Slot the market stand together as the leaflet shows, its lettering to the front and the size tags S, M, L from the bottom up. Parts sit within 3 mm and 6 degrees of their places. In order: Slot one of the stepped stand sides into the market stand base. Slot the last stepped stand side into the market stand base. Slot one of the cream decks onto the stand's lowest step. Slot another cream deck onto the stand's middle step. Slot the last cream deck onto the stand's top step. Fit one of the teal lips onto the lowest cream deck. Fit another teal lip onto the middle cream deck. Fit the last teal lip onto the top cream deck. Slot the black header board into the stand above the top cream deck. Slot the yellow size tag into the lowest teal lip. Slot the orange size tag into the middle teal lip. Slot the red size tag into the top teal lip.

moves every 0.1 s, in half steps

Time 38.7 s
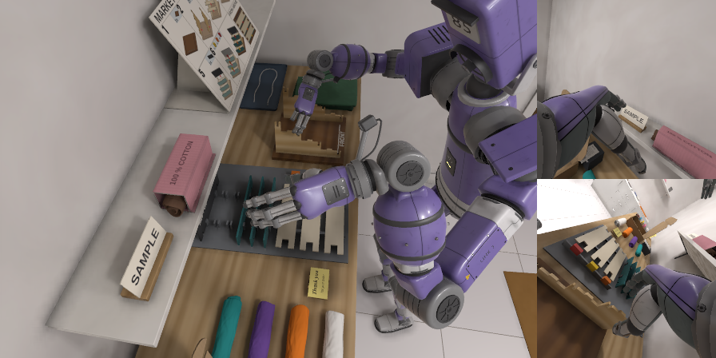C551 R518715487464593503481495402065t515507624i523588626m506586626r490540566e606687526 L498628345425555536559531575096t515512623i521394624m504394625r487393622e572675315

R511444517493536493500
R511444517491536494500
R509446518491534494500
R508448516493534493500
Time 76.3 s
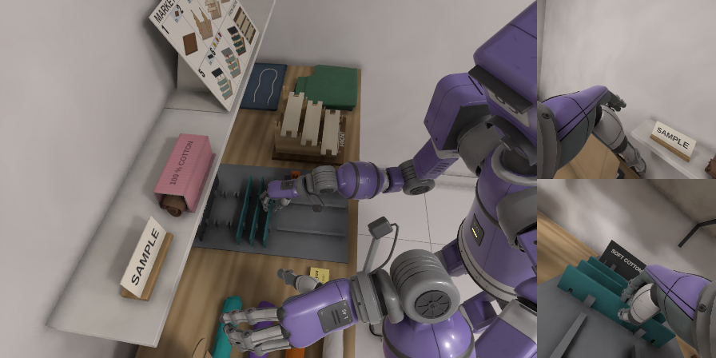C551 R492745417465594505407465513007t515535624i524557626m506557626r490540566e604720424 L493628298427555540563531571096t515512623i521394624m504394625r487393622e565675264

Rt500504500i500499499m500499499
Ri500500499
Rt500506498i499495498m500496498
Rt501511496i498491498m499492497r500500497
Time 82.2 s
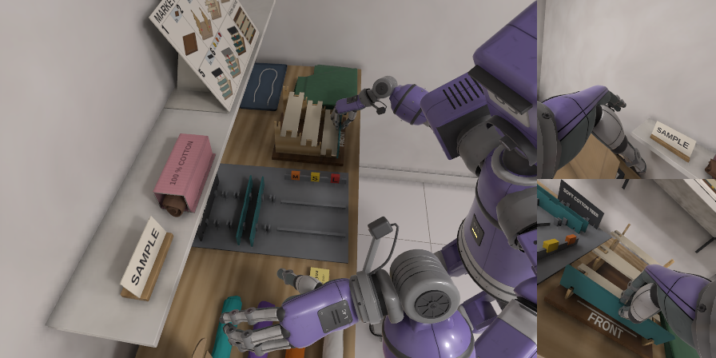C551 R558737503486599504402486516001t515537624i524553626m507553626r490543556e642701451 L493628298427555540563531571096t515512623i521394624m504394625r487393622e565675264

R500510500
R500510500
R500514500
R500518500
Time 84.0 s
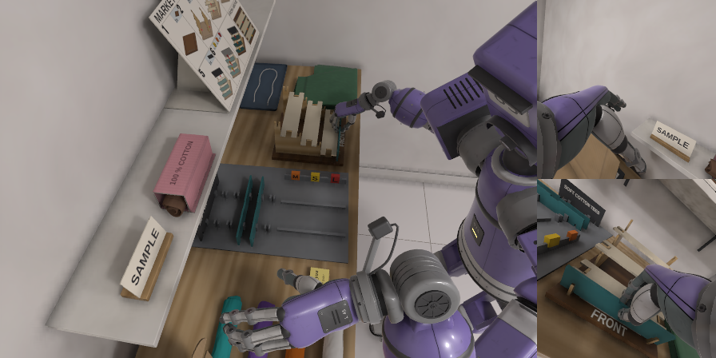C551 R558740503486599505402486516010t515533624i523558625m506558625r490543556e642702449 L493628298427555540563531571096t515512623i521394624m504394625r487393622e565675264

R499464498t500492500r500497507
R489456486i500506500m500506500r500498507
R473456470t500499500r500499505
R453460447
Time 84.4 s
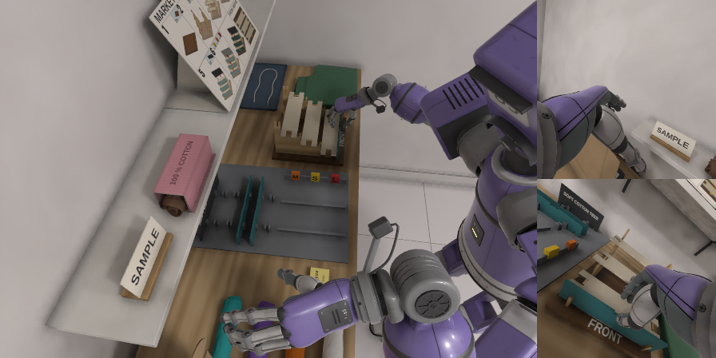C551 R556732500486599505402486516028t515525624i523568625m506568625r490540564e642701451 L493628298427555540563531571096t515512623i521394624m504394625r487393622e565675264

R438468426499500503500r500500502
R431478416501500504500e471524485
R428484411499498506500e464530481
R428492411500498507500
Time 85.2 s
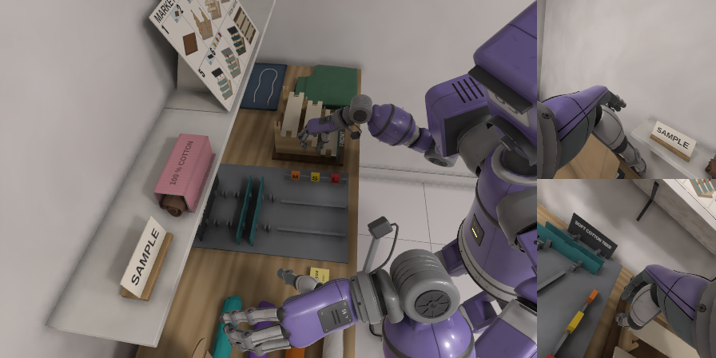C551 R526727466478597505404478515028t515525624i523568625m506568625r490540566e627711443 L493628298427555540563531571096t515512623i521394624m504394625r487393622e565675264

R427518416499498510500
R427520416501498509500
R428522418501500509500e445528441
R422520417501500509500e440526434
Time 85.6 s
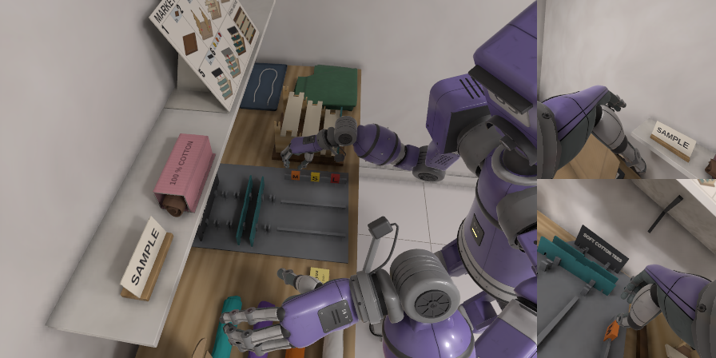C551 R510731448472596505405471514028t515525624i523568625m506568625r490540566e616717433 L493628298427555540563531571096t515512623i521394624m504394625r487393622e565675264

R423520419500498507500e441518443
R423516419500498507500e445506467
R424516420500498507500e447500484
R427512424e445496488
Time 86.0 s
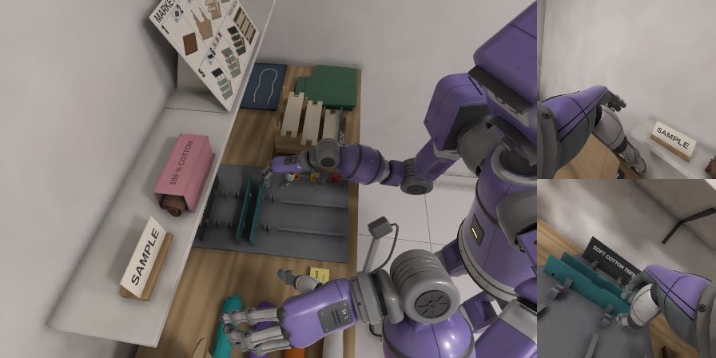C551 R494735431467594505407467513028t515525624i523568625m506568625r490540566e604719425 L493628297427555540563531571096t515512623i521394624m504394625r487393622e565675264

R432512428501500504500e442492492
R446506442e453492490
R463504462
R481500481
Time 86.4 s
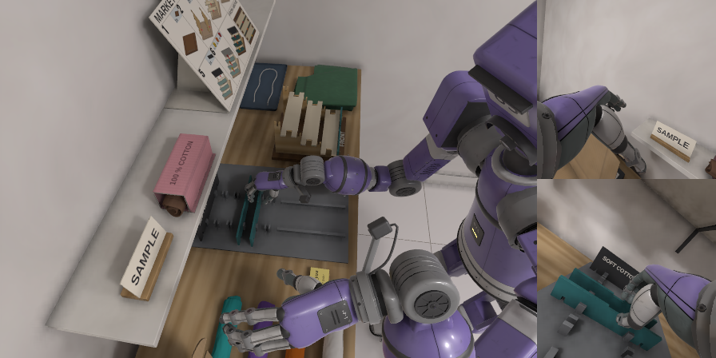C551 R482737419466594506407465513028t515525624i523568625m506568625r490540566e593718422 L493628297427555540563531571096t515512623i521394624m504394625r487393622e565675264

R494500494
hold
hold
hold
R502518499t500503500i500498500m500497500e505500511
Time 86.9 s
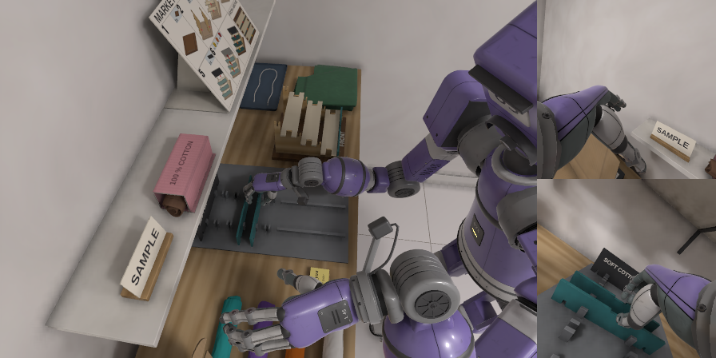C551 R481737418465594505407465513028t515525624i523568625m506568625r490540566e593718421 L493628298427555540563531571096t515512623i521394624m504394625r487393622e565675264

R503536501498498501500t500505500i500495500m500495500
R503540501t500505500m500495500
R500528500t500505500i500495500m500495500e504498509
R500518500t500504500i500495500m500495500
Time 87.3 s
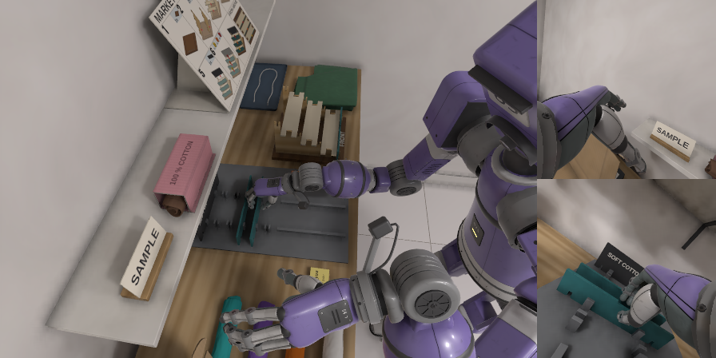C551 R481743418465594504407465513017t515531624i523563625m506563625r490540566e594718424 L493628298427555540563531571096t515512623i521394624m504394625r487393622e565675264

Rt500504500i500495500m500495500
Rt500504500i500495500m500495500
R500500500t500504500i500495500m500495500
Rt500505500i500495500m500495500
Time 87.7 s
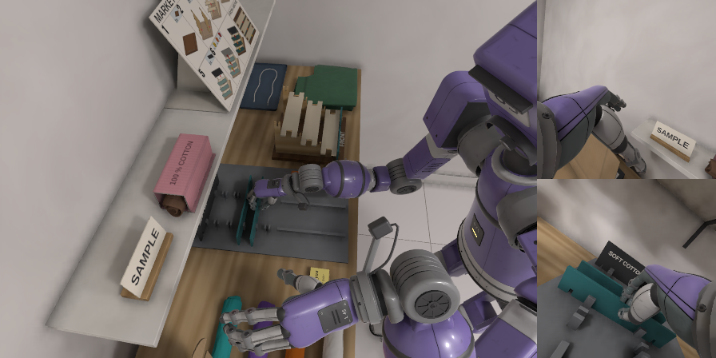C551 R481744418465594504407465512006t515536624i523557626m506557626r490540566e595718424 L493628298427555540563531571096t515512623i521394624m504394625r487393622e565675264

Rt500505500i500495500m500494500
Rt500503499i500498499m500498499
Rt501509497i499496498m499495497r500500498
Rt501516494i498493497m499493495r500500497
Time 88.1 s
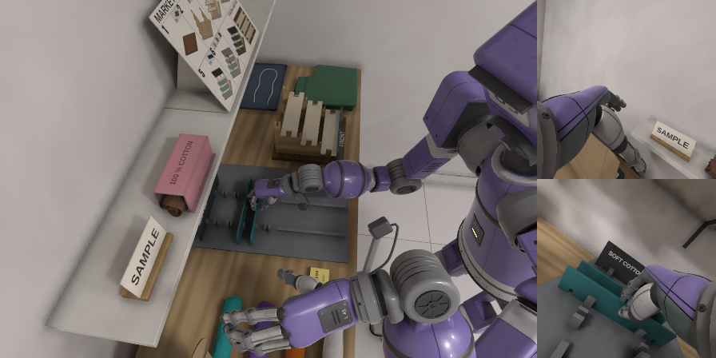C551 R481744418465594504407465512003t515537625i524555626m507555626r490540566e595718424 L493628298427555540563531571096t515512623i521394624m504394625r487393622e565675264

R500498500499500498500t502517493i498492496m499492495
R500494500500500493500i498491496m499491495r500500497
R497486499500500488500r500500497
R497480499496500483500
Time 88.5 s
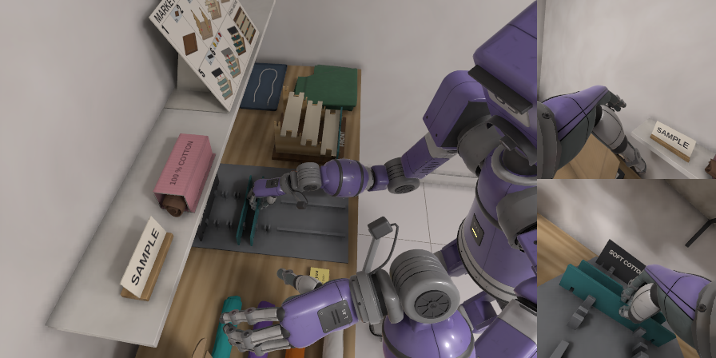C551 R481744418469595504406469513001t515538624i523555625m506555625r490541562e592717425 L493628298427555540563531571096t515512623i521394624m504394625r487393622e565675264

R497478499497500481500i498491497r500500497
R497476502498500482500
R498474501499500484500
R507470503t502517494r500501498
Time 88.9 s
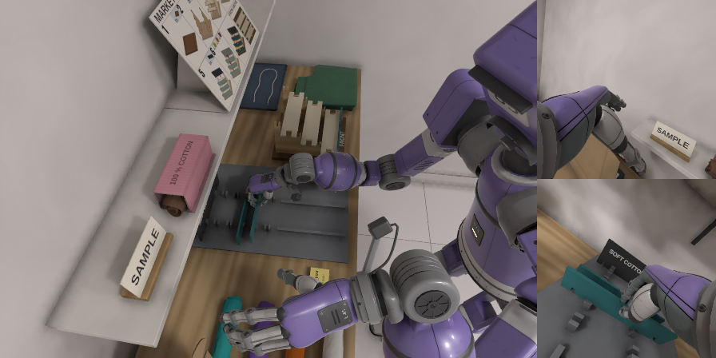C551 R481739419481598502403481513001t515538624i523554625m505554625r490541559e586715426 L493628298427555540563531571096t515512623i521394624m504394625r487393622e565675264

R516464506
R538464518
R558464531m500493497r500501498
R573462543
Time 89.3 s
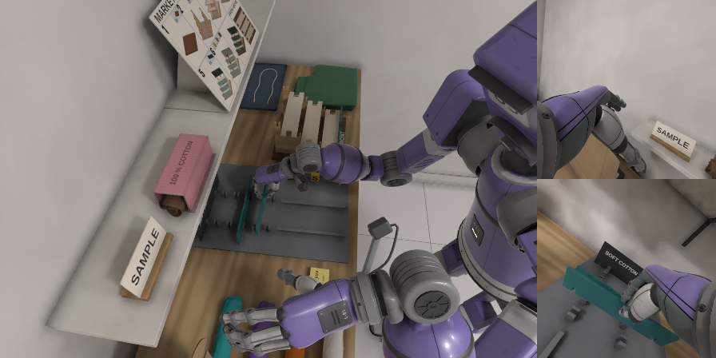C551 R489731422482598502402482513001t515538624i523554625m505554625r490542557e590715430 L493628297427555540563531571096t515512623i521394624m504394625r487393622e565675264

R580458550499502498500
R582458556
R580458560
R577460567
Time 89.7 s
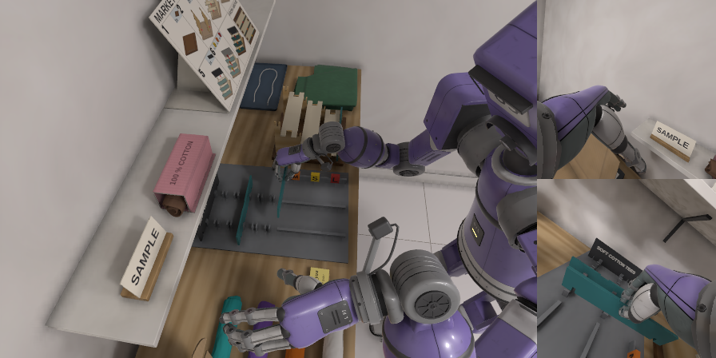C551 R506723433483598502403483514001t515538624i523554625m506554625r490542556e603714440 L493628297427555540563531571096t515512623i521394624m504394625r487393622e565675264

R571462573
R566466579502502499500
R563470586
R558478589
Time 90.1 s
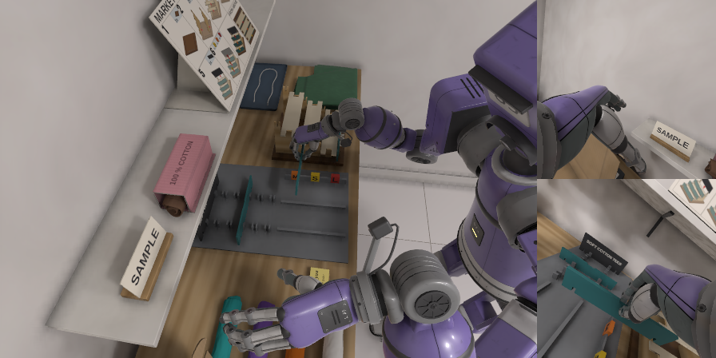C551 R520715449483598503403483515001t515538624i523554625m506554625r490542556e616710448 L493628297427555540563531571096t515512623i521394624m504394625r487393622e565675264

R551482593499502498500
R545488599
R541496600
R538502602502502499500
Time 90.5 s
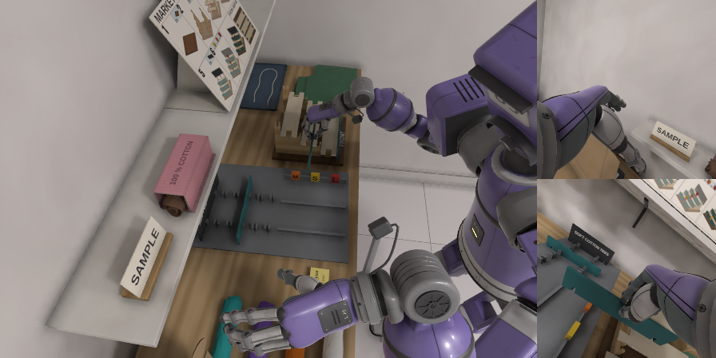C551 R530713469483599502403483515001t515538624i523554625m506554625r490542556e625705454 L493628298427555540563531571096t515512623i521394624m504394625r487393622e565675264

R535506601
R533512602e513486513
R533518602
R529522596
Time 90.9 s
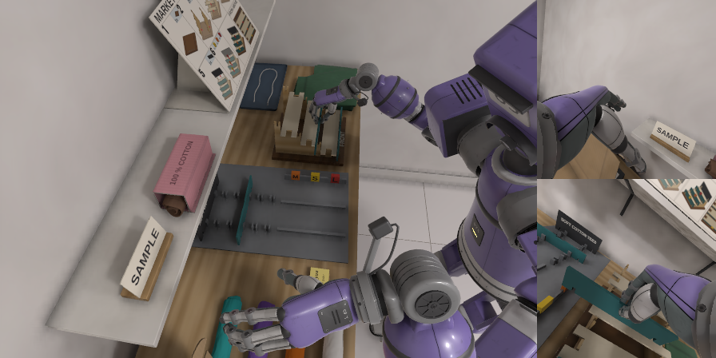C551 R537715490484599502403483516001t515538624i523554625m506554625r490542556e628701457 L493628298427555540563531571096t515512623i521394624m504394625r487393622e565675264

R527524590
R521522565
R514518543
R507510522
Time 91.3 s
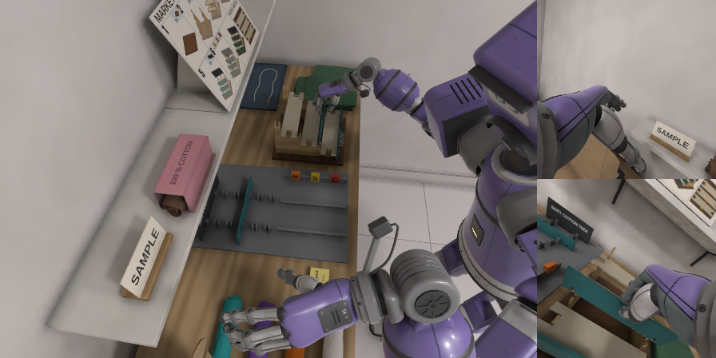C551 R541720505484599502403484516001t515538624i523554625m506554625r490542556e628699460 L493628298427555540563531571096t515512623i521394624m504394625r487393622e565675264

hold
R500500500500502500500
hold
hold
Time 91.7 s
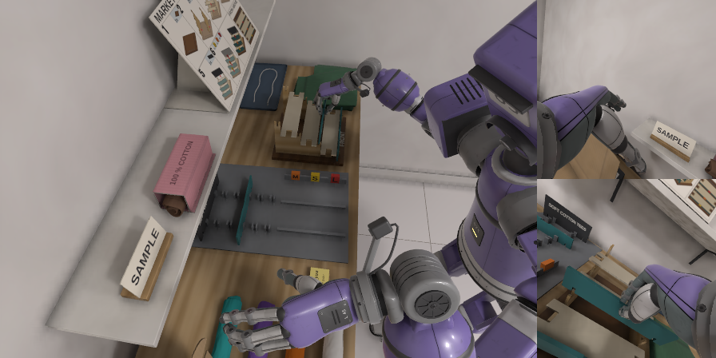C551 R542720506484599503403483517001t515538624i523554625m506554625r490542556e628699460 L493628298427555540563531571096t515512623i521394624m504394625r487393622e565675264

hold
Rt501517493m500493497r500501500
hold
hold
R497506502496498498500
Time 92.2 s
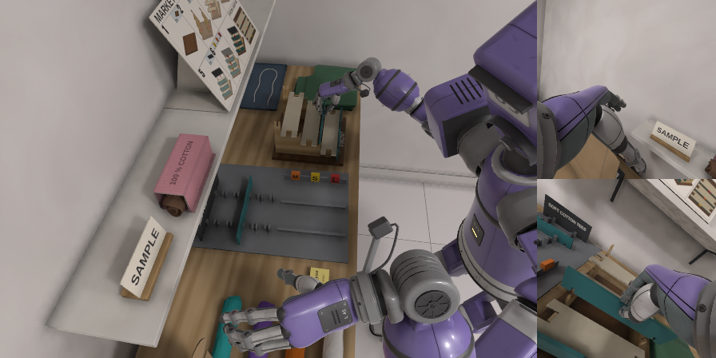C551 R542720506484599503403484517001t515538624i523554625m506554625r490543556e628699460 L493628298427555540563531571096t515512623i521394624m504394625r487393622e565675264

R496512505492496495500
R496512505493496497500
R498512501
R499512498
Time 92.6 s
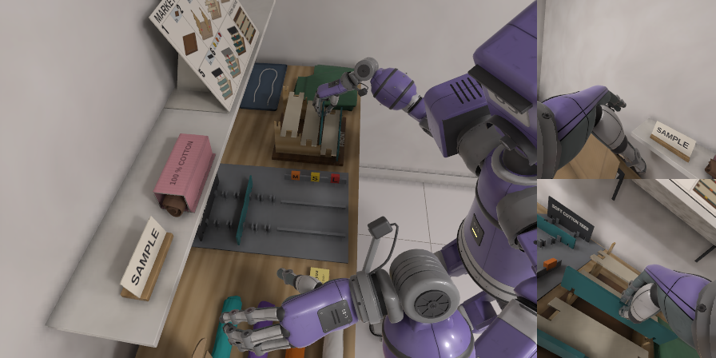C551 R541723507486599498402486515001t515538624i523554625m506554625r490543556e627698461 L493628298427555540563531571096t515512623i521394624m504394625r487393622e565675264

R501512497
R501508497
R499506498
R499506498
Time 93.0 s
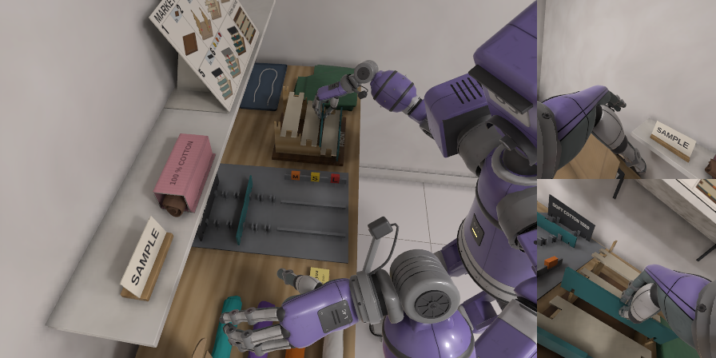C551 R541725506486599499402486515001t515538624i523554625m506554625r490543556e627699461 L493628298427555540563531571096t515512623i521394624m504394625r487393622e565675264

R499508498502500499500
R496508498503500498500
R493506500504500499500
hold
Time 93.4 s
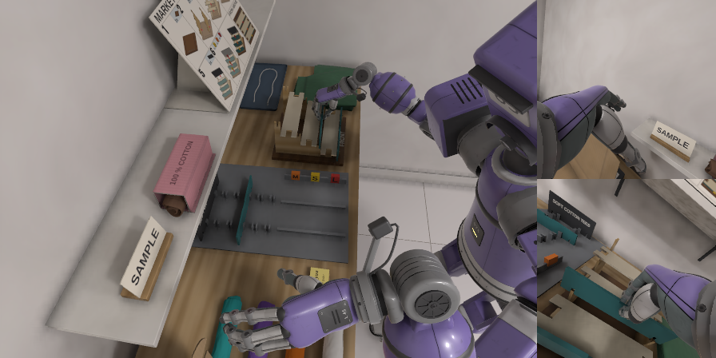C551 R540726506486599500402486515001t515538624i523554625m506554625r490543556e627699460 L493628298427555540563531571096t515512623i521394624m504394625r487393622e565675264

R497502499
hold
hold
hold
R501502502
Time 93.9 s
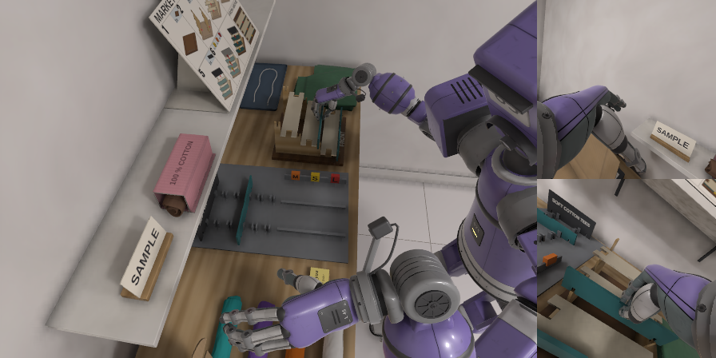C551 R540727506486599501402486515001t515538624i523554625m506554625r490543556e626699460 L493628298427555540563531571096t515512623i521394624m504394625r487393622e565675264

R503504501499502503500
R503508501
R500508500501500502500
R500510500
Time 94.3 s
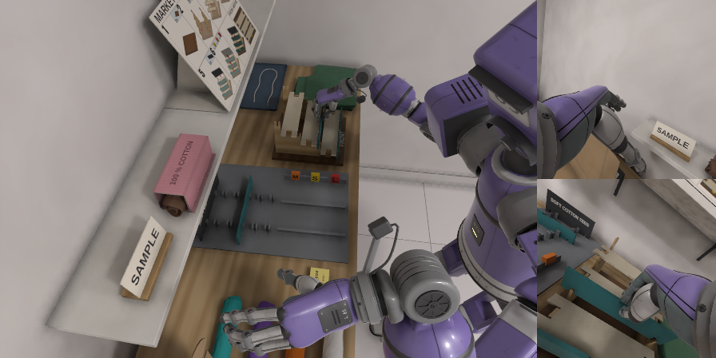C551 R540728506485599501402485516001t515538624i523554625m506554625r490543556e627700459 L493628297427555540563531571096t515512623i521394624m504394625r487393622e565675264

R500510500
R500512500
R500514500
R502512499
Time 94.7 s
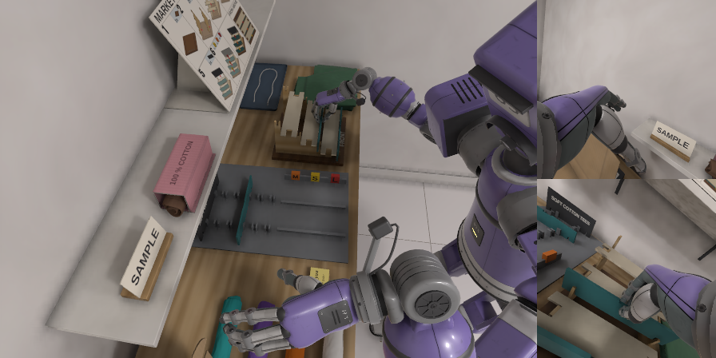C551 R540730506485599501402485515001t515538624i523554625m506554625r490543556e627701458 L493628297427555540563531571096t515512623i521394624m504394625r487393622e565675264

R500508500
hold
hold
hold
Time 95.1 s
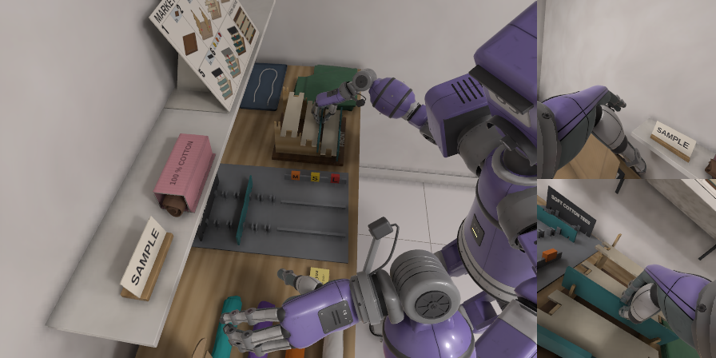C551 R540731506484599501402484515001t515538624i523554625m506554625r490543556e627701458 L493628297427555540563531571096t515512623i521394624m504394625r487393622e565675264

Rt501509498i499496499m500496499
Rt500501500i500499500m500500501
Rt500499500i500501500m500501500
Rt500499499i500502500m500502500
